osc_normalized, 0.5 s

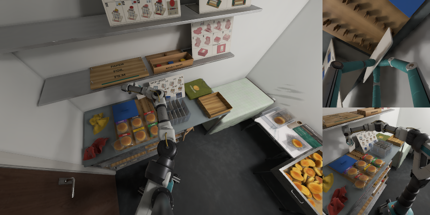R 528 -759 149, -13 -37 -92, 74 -66 16, 0, tips 0 -8 199, 5 3 199, -4 4 199. Base. Head -68 56. Camera 10 -78 1097, 20 -51 -84, -93 -37 0

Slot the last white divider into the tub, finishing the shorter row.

[-0.483, 0.481, 0.046, -0.063, 0.060, 0.493, 0.99, 0.000, 0.000, 0.000, 0.000, 0.000, 0.000, 0.000, 0.004, 0.006, 0.000, 0.000, 0.000, 0.000, 0.000]
